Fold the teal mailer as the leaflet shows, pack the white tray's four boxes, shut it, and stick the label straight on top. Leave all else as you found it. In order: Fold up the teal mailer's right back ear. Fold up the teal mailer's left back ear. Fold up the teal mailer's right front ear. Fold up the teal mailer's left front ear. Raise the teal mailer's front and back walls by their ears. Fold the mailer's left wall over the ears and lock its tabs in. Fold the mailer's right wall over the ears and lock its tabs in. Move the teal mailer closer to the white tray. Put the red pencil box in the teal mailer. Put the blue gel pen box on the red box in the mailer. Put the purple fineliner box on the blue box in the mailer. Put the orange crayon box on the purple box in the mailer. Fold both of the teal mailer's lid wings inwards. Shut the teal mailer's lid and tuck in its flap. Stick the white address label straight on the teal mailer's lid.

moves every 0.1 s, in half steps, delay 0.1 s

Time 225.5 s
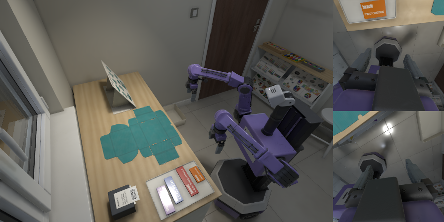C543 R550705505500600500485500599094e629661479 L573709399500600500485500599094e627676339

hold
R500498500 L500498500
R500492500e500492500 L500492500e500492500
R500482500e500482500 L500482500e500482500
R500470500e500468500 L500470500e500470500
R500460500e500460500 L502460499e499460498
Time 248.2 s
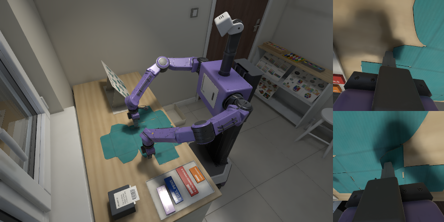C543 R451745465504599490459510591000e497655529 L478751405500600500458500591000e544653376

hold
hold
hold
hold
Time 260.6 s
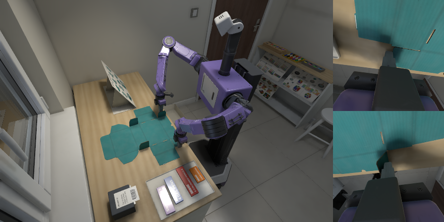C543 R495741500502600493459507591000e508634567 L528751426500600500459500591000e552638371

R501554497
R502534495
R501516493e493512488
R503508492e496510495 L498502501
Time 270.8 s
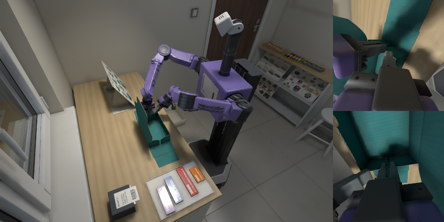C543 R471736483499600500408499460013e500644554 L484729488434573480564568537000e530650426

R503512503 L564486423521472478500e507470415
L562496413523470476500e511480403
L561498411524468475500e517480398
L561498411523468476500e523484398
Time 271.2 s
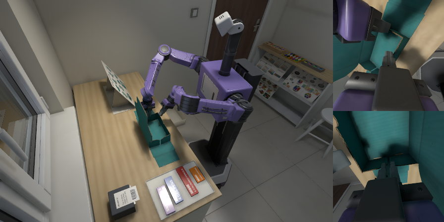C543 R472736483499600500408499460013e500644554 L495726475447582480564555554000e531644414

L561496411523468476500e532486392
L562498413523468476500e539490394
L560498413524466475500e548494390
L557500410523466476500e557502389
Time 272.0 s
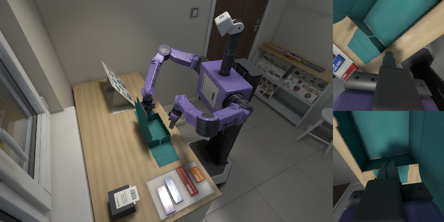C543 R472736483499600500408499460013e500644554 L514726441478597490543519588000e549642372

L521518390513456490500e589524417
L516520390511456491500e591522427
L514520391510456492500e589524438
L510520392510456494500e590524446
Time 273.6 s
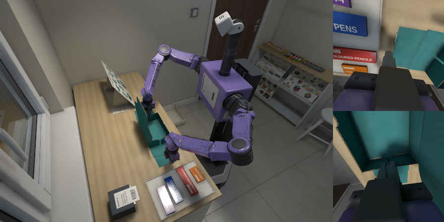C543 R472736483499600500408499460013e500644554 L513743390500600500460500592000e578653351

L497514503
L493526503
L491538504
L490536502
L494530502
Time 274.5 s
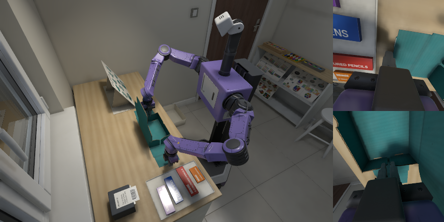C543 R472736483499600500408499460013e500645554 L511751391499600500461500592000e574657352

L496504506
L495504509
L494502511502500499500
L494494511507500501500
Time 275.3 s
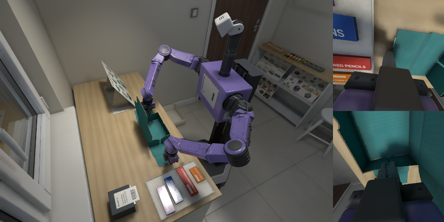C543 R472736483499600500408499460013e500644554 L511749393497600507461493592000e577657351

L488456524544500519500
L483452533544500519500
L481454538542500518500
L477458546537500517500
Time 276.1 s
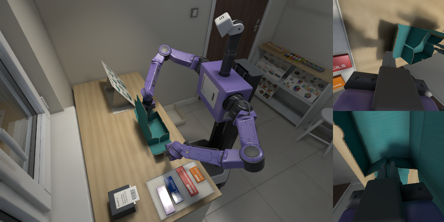C543 R472736484499600500408499460014e500645554 L506735404478583550468445577000e591660347

L488516524497500497500
L497524508478500489500e465494505
L499524498468500485500
L500518496463498483500
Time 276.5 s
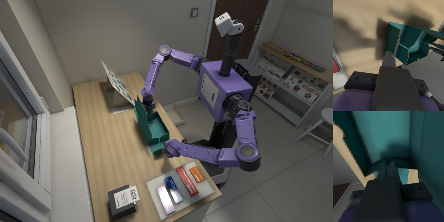C543 R472736484499600500408499460014e500645554 L503736409478583551468444576000e586660348

L500514494466498486500
hold
L499506496490500496500
hold
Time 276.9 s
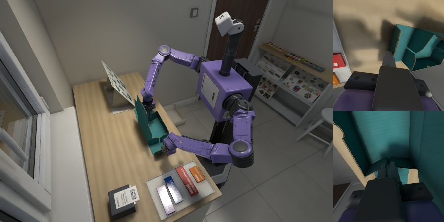C543 R472736484499600500408499460014e500644554 L504738409485593534463463585000e579656350

L499502498497500499500
hold
L498502501
hold
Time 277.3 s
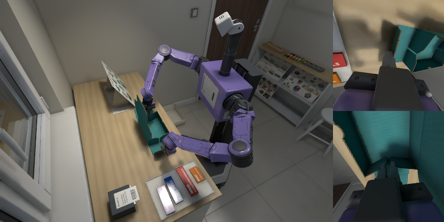C543 R472736484499600500408499460014e500644554 L504738408485593533463464586000e579656350

R498510501500500500503
R498508501
hold
R499508503
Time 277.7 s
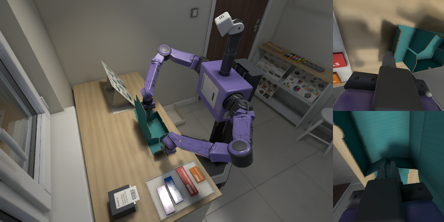C543 R472736483499600500408499460016e500644554 L504739408485593533463464586000e578656350

hold
R497508508
R494508511
R493506516
R492508516
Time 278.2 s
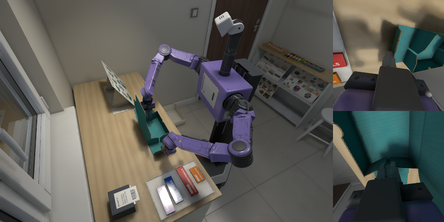C543 R472736484499600500408499460016e500644554 L504739408485593533463464586000e579656350

R492508516500502500500
R492508516
hold
hold
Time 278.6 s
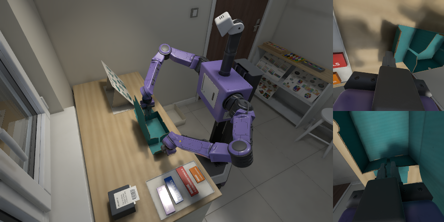C543 R471735486499600500408499461016e500644556 L504739408485593533463464586000e579656350

R498510505
hold
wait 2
L493480514492502497540
L487458527486502493540
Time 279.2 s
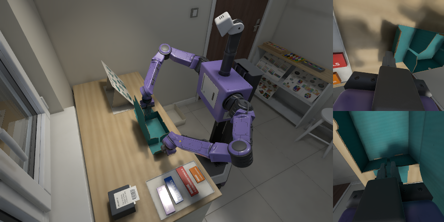C543 R470735487499600500408499461016e501644557 L504739408485593532463464586000e578656350

L477446546478502489540e440458527
L473450561476500488540
L466462572476500488532
L464474577477500490500
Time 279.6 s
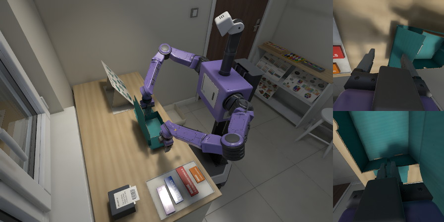C543 R470735487499600500408499461016e500644557 L501730416491597521462477590078e570650354

L462490578479500491500e405468575
L462502578482500492500e412482576
L465520574485500495500e420498575
L469534567487500499500e431504571
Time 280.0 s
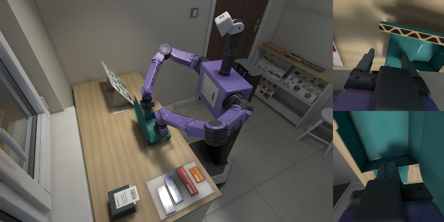C543 R470735487499600500408499461016e501644557 L495728429496600508461491592078e554644367

L479544545483500511500e452502556
L490548519479500523500e471496540
L500544500475500534500e484490526
L504542488474500536500
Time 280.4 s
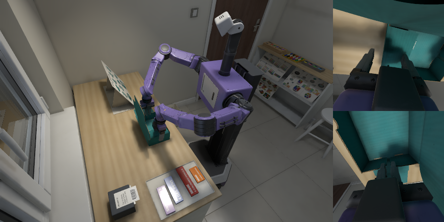C543 R470735487499600500408499461016e501644557 L492736436485599496461498592078e544643379

L502538484474500538500
L499540481476500538500
L494540485479500534500
L489538489483502526500
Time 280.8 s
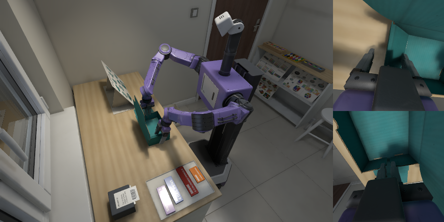C543 R470735487499600500408499461016e501644557 L492743434463591482461502592078e541642384

L491526493488502518500
hold
L497504499
hold
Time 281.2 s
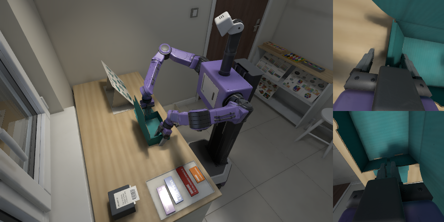C543 R470735487499600500408499461016e501644557 L491746433456587478461503592078e539643386

hold
L499502498499500498468
hold
hold
hold
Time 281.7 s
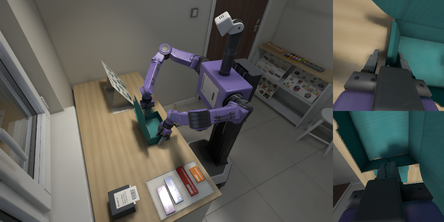C543 R470735487499600500408499461016e501644557 L491746433456587478461503592047e539643387

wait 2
L499500498500500500460
L499500498500500500460
L499500498500500500460
L499504496497500499490
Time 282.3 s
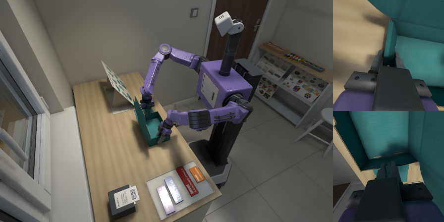C543 R470735487499600500408499461016e501644557 L490746434456587479461503592028e539643386

L497506499495498498491
L496504501495498498492
L498502501497500497493
L498502501497500499493
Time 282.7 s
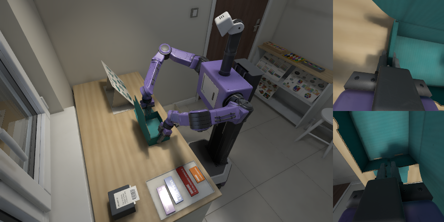C543 R471735487499600500408499461017e500644557 L491746433455587479461502592013e539643386

L498502501497500497494
hold
hold
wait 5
L498508501497500499507
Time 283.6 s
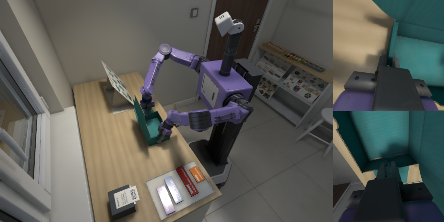C543 R471735487499600500408499461017e500644557 L491746433456587479461502592013e539643386

L498512501e495512504
L498516501e494518502
L498522501e493518505
L498526501497500499507
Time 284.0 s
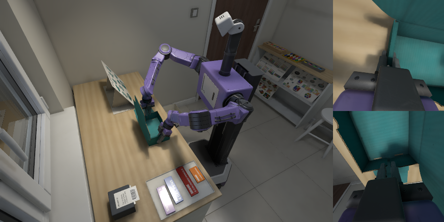C543 R471735487499600500408499461016e500644557 L491746433455587479461502592014e539644386

L498528501
L498524501
hold
hold
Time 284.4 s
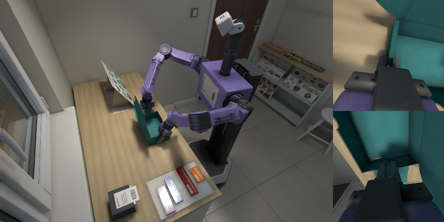C543 R471735487499600500408499461016e500644557 L491748433456587480461502592014e539645386

hold
hold
hold
hold
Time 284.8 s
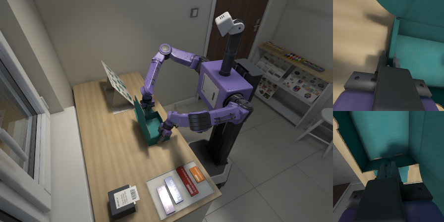C543 R471735487499600500408499461016e500644557 L491748433456588480461502592014e539645386

hold
L497520499496500500510
L497522499496500500505
L497524499
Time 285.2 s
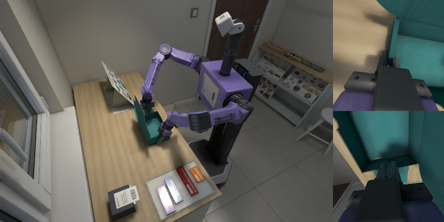C543 R471735487499600500408499461016e500644557 L491748433456588480461502592014e539645386

L497526499
hold
L497524499
L496516500
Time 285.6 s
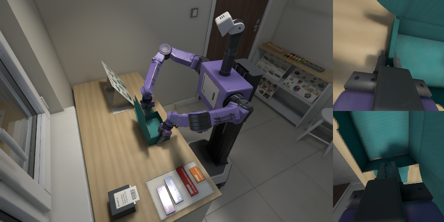C543 R471735487499600500408499461016e500644557 L491748433457588480462502592019e539645386

L495510498495498504500
L495502498
L495498498
L496498500
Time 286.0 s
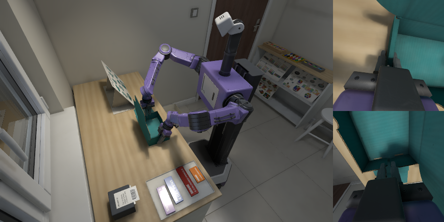C543 R471735487499600500408499461016e501644557 L491748433457588479462503592019e539645386

hold
hold
hold
R499480503 L498502501498500501481
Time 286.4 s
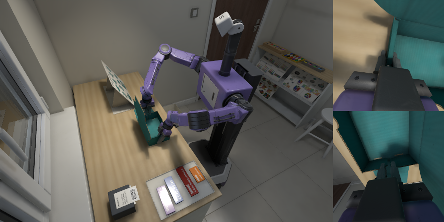C543 R471735487499600500408499461016e501644557 L491748433456587478461503592019e539645387

R497454508500506500500
R489446522500520500500e513478527
R483462537500534500500e513486533
R476484548499544498500e513490533
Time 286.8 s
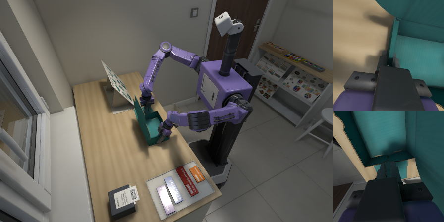C543 R470729489499600500406499467017e502641559 L490748434456587479461502592013e539645386

R474494554499546498500e515488531
R474496554500548500500e515492531
R476496553500548500500
R477496555500548500500
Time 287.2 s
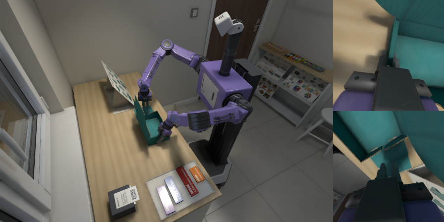C543 R466727498499600500400499494017e505639565 L490748434456587480461502592013e539645386

R476498553500548500500
R477502550500548500500
R478508548500548500500
R480516542500548500500
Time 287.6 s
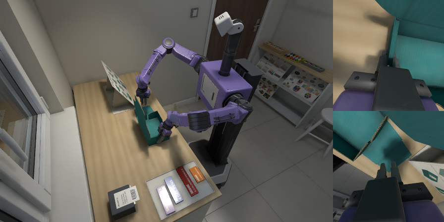C543 R462727509499600499404500527017e508638570 L490748434456587480461502592013e539645386

R482522540502548499500e503508512
R482526535500548500500
R484530535500548500500
R486532534500548500500
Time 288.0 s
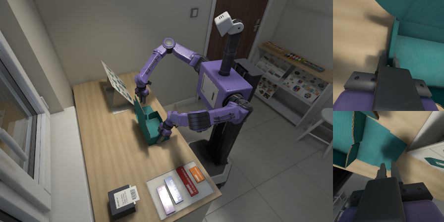C543 R459730514500600500414500550017e508639572 L490748434456587480461502592013e539645386

R486532534500548500500
R485532532500548500500
R485532532500548500500
R483532533500548500500e500512504
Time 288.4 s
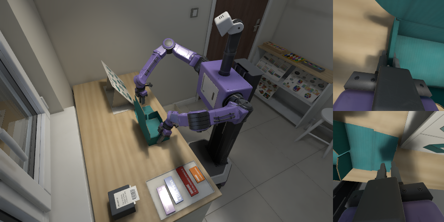C543 R457736520500600500432500573017e508640573 L490748434456587480461502592013e539645386

R486530534500546500500e498516505
R486528529500542500500
R488522524500536500500
R493514516
